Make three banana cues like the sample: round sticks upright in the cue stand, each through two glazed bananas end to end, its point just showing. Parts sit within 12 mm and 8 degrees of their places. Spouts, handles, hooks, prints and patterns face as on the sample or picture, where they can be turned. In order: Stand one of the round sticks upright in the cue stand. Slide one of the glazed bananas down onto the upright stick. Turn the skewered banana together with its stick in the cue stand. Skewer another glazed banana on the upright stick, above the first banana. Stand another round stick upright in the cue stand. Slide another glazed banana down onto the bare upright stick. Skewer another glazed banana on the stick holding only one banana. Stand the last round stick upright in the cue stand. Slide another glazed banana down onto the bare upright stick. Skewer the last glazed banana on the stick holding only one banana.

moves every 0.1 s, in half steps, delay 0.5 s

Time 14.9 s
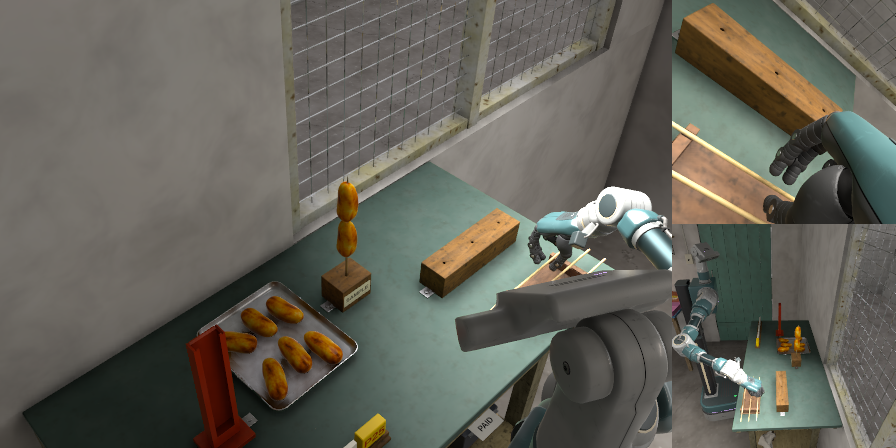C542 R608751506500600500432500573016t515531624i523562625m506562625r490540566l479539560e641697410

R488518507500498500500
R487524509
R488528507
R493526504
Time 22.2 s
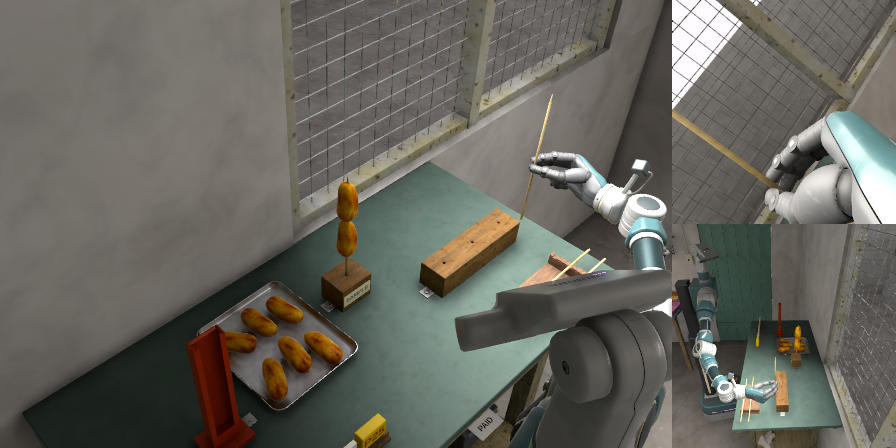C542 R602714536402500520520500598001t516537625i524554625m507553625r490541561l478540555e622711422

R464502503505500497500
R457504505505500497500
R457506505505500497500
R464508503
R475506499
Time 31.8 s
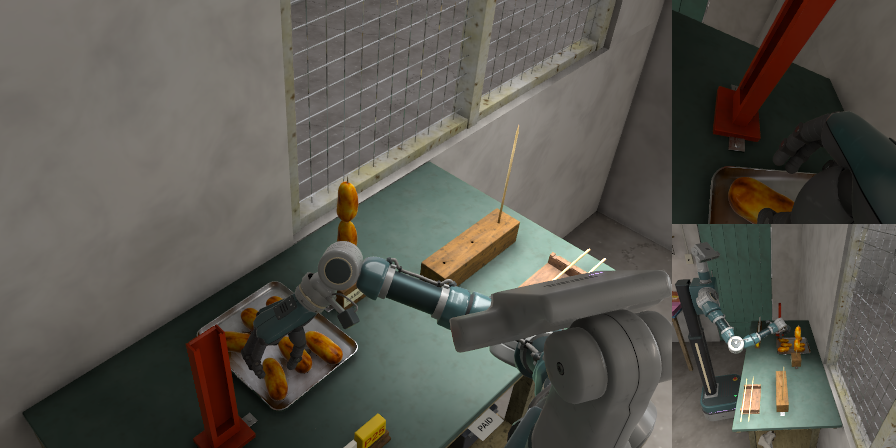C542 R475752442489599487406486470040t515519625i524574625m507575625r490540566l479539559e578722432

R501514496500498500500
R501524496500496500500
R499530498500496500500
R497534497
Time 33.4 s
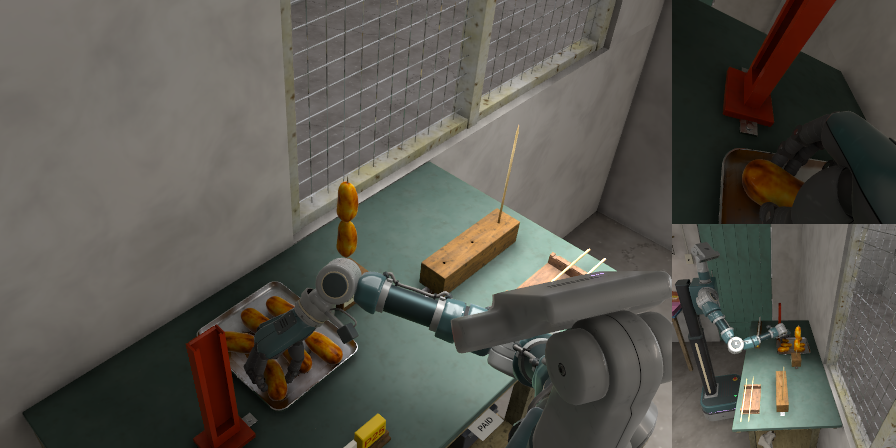C542 R475762442489599487407485468031t516525625i524570625m507571626r490540566l479539559e577725430

R501494496l500500498
R501482496r500501497l500500498
R502462499503500503500
R504442501507502506500
R509424505512502510500i500495499r499501499l500501499
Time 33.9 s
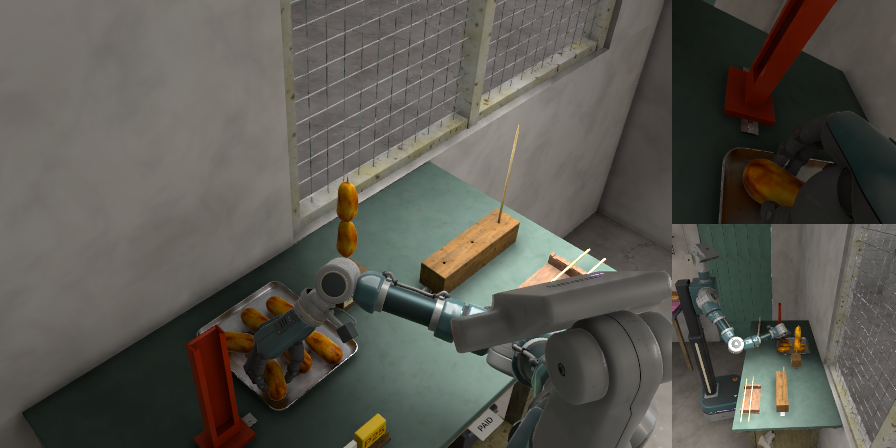C542 R475762442490599486407486467029t516526624i524570625m506570625r490540561l479540555e576725430

R514410508517500513500
R522400518524500517500
R530400527528500520500r500501499l500501499
R538402535531500523500
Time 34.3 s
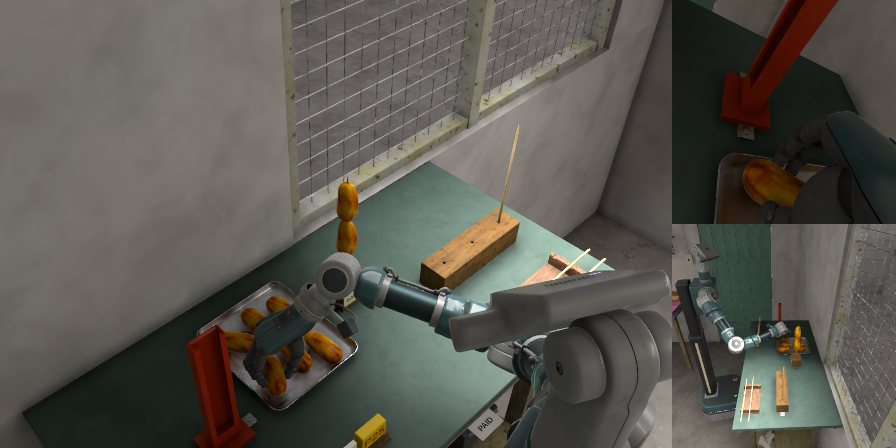C542 R475757442489599488407485467029t515526624i523570625m506570625r491541558l479540552e577724430

R545406539531500523500
R548412544533502524500
R551422547533504524500
R553430550533504524500
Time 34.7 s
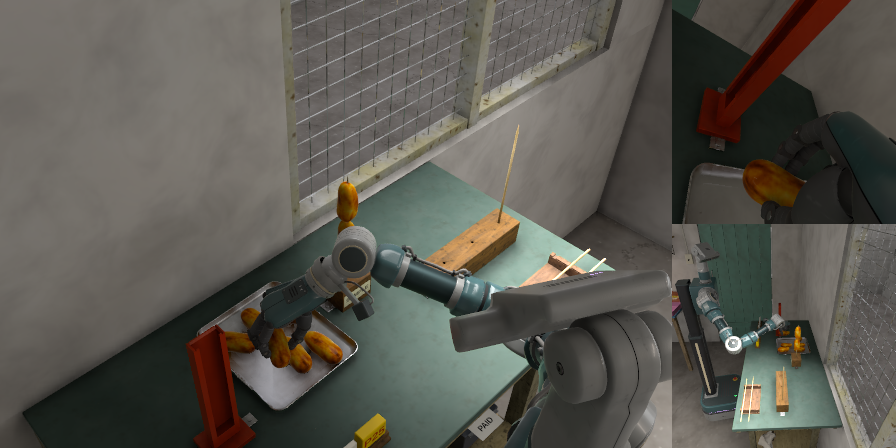C542 R478739446479598502408481465029t515526624i524570625m506570625r490542557l478541552e583719434

R556438551533504522500
R556446551534506520500
R558454551534506518500
R562460554536508518500e550514462
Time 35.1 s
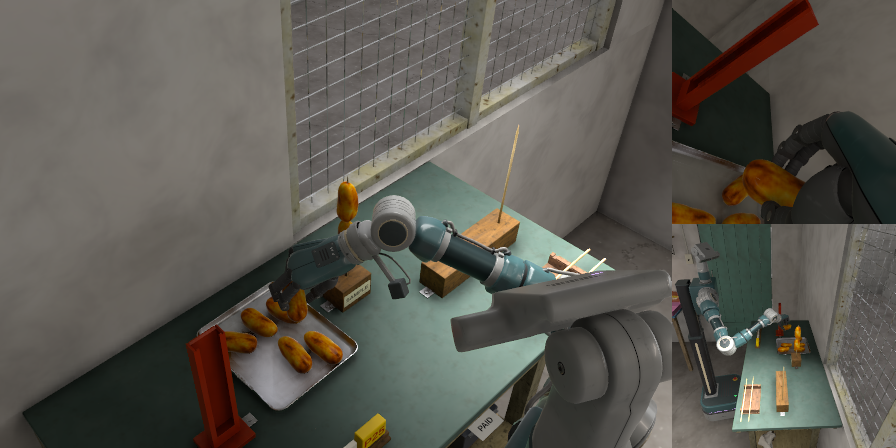C542 R486720456464590523412474461029t515526624i524570625m506570625r490542556l478542551e596712436

R566466555535512516500e539536455
R569472557534516513500
R571472559534520512500
R574476562533524509500
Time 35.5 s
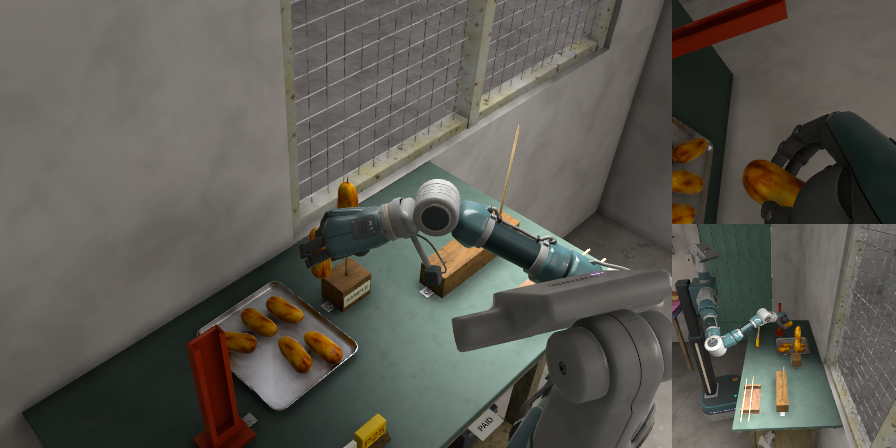C542 R497707467452576544414471457029t515526624i524570625m506570625r490542556l478542551e611705433

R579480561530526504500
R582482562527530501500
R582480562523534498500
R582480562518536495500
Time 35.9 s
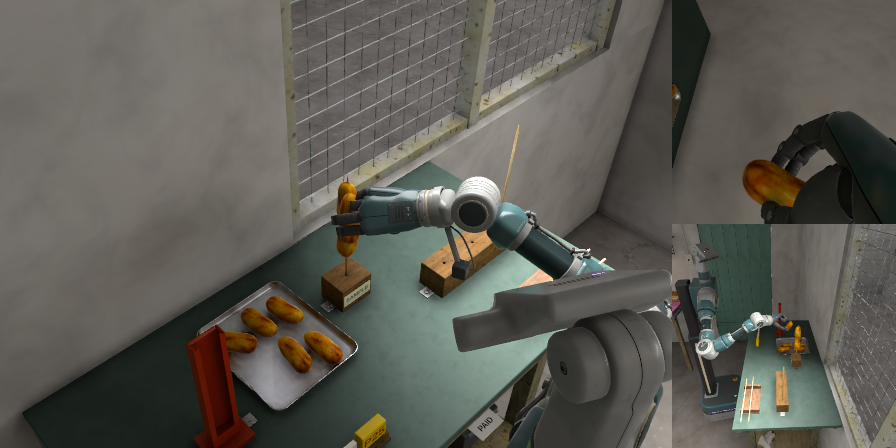C542 R511700480449557565414472457029t515526624i524570625m506570625r490542556l478542551e619710425

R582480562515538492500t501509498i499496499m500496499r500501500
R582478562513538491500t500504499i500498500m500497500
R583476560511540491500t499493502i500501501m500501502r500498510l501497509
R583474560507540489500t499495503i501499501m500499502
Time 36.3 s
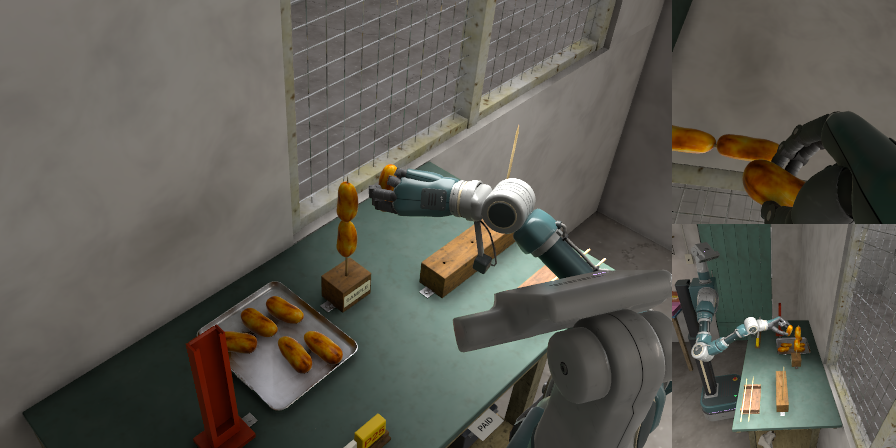C542 R528696494462540583408477469029t515526624i524570625m506570625r490542556l478542551e623717417

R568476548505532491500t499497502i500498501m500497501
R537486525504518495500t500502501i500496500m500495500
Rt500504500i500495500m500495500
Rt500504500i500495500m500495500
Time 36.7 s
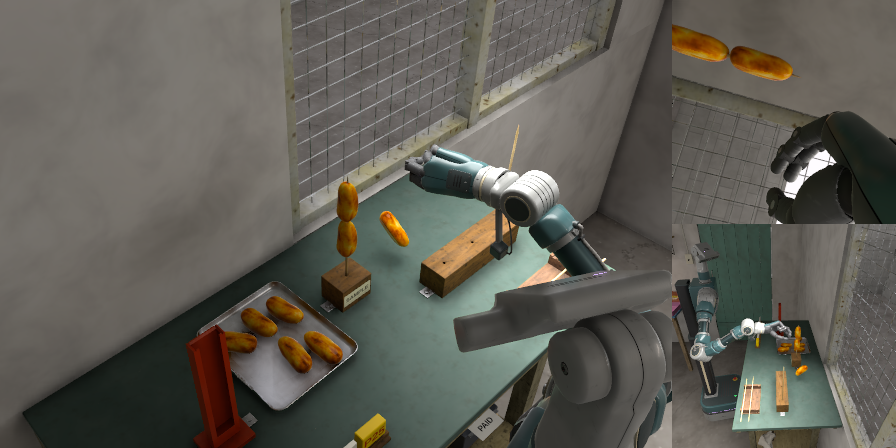C542 R546691508487533594402484492012t516537622i523564624m506564624r490543556l478542551e624718415

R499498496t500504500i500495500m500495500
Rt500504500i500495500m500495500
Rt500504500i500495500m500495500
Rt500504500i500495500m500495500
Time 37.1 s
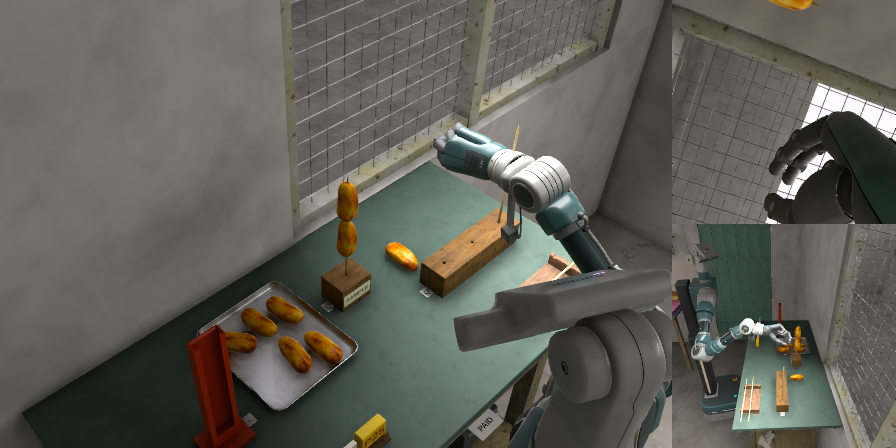C542 R558688517506530595401489510013t515533624i524562625m506561625r490540566l479539560e623717416

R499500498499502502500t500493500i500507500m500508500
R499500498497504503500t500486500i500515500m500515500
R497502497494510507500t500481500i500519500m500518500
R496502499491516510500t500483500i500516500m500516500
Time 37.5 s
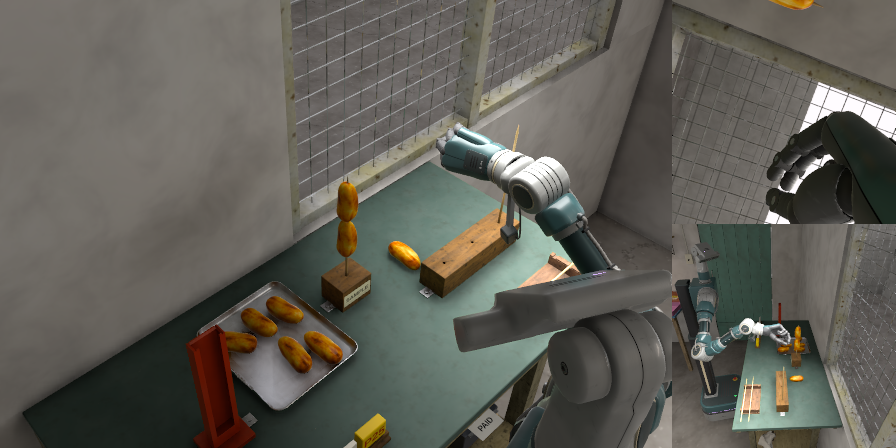C542 R558688517507530595401489510002t515538624i524556625m506555625r490540566l479539560e623718416

R494506500488520513500
R494508500485524517500t500495500
R494508500485528519500
R493506502484530520500
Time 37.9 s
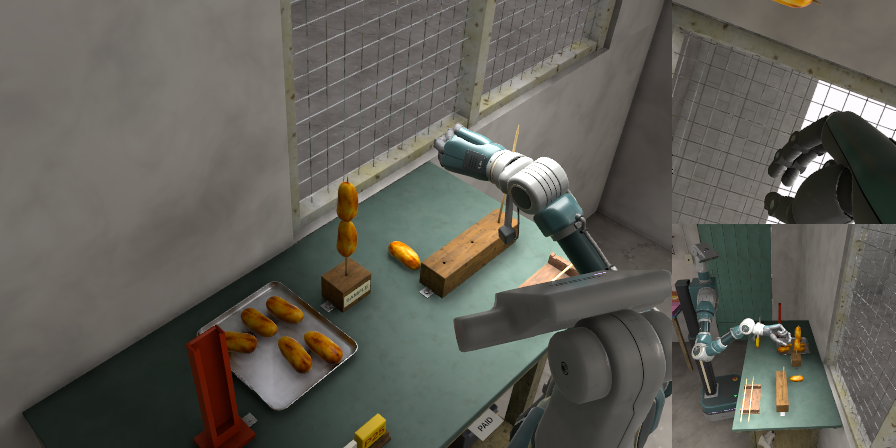C542 R558688517508531595402487512018t515531624i524564626m506564625r490540566l479539560e622718416

R493506502484530520500
R493506502482530520500
R493506502482530520500
R495506505485530519500
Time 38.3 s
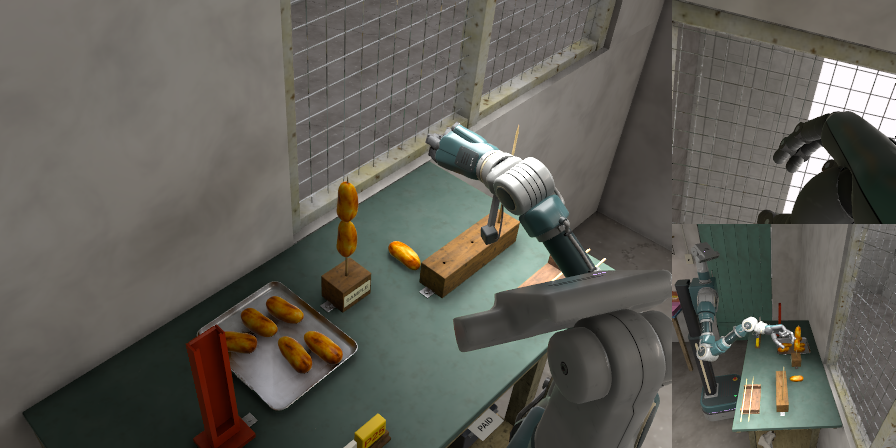C542 R557690517518541589406479529044t515517624i524576626m506576625r490540566l479539560e617721419

R495508505484530519500
R495508503484530520500
R493510502486530521500
R493512504486530521500
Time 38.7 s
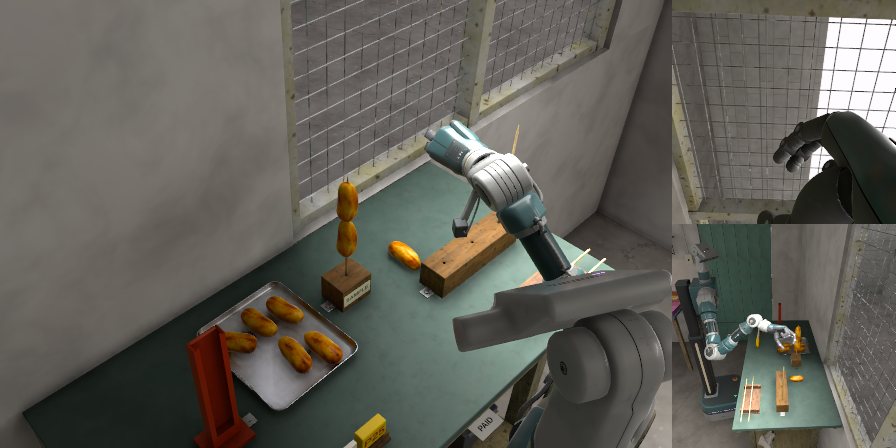C542 R556693518529555578418471550044t515517625i524576626m506576625r490540566l479539560e608723423

R493512504485530519500
R494512507486530521500
R494516507486530521500
R492520506486530521500
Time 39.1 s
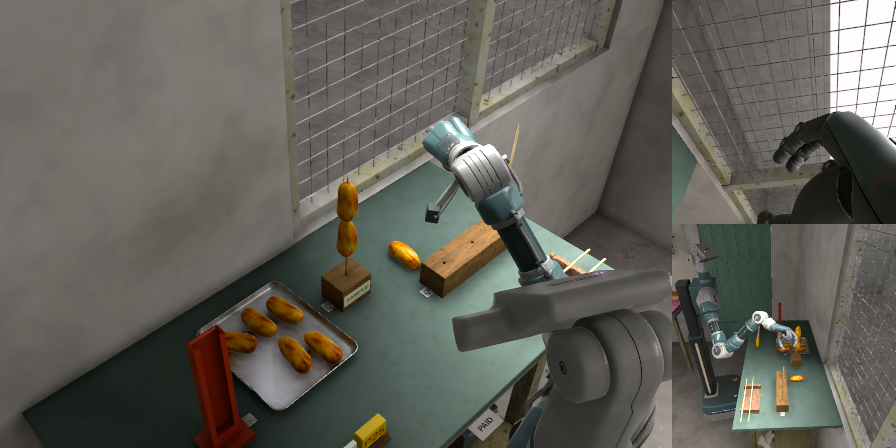C542 R555695519535568564436468570044t515517625i524576626m506576625r490540566l479539560e598723427

R493520504486530519500
R492522506488530520500
R494524507488530520500
R494528507488530520500
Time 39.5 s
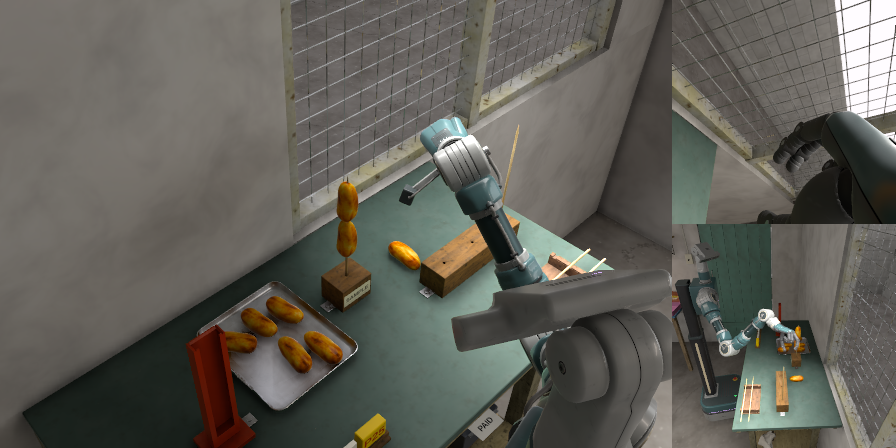C542 R554699520537579549457468584044t515517625i524576626m506576625r490540566l479539560e588723430

R492532506488532520500
R492534506488532520500
R490536508490532520500
R492538508490532520500
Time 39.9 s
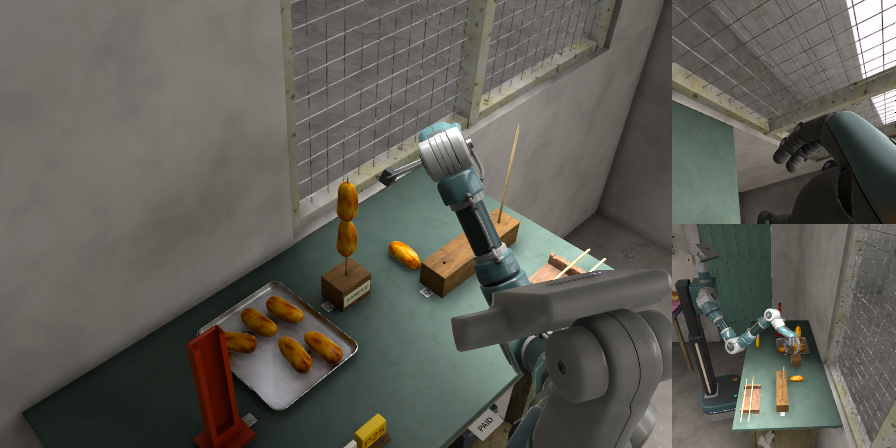C542 R552704521533588533481472594044t515517625i524576626m506576625r490540566l479539560e579722432

R490544508490532520500
R490546508490532520500
R488548505490532520500
R490550506490532520500
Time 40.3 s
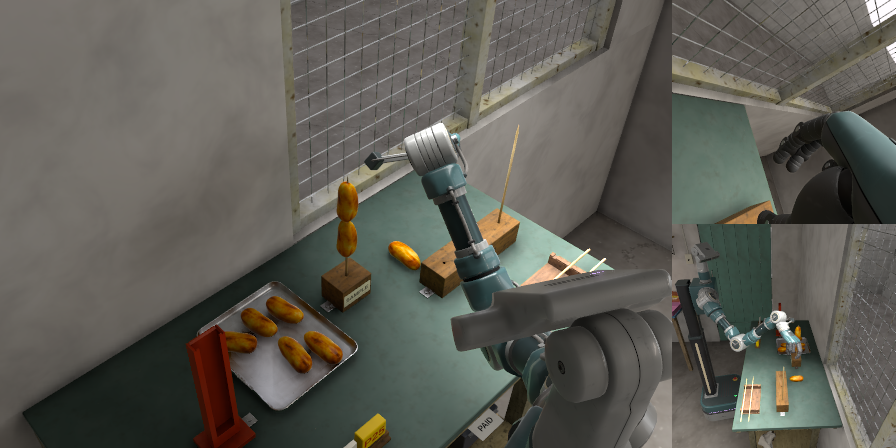C542 R550711523526595518506480598044t515517625i524576626m506576625r490540566l479539560e570721433

R488554507490532520500
R488556507490532520500
R488558505493532519500
R489560503493532519500
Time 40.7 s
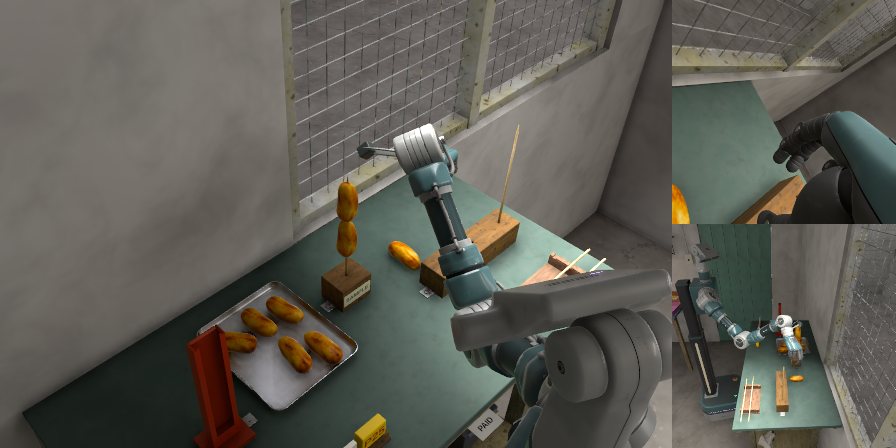C542 R548721525514599507530489595044t515517625i524576626m506576625r490540566l479539560e563720433

R489560501492532521500
R490558499490532520500
R490554497491530518500
R492546498494526515500
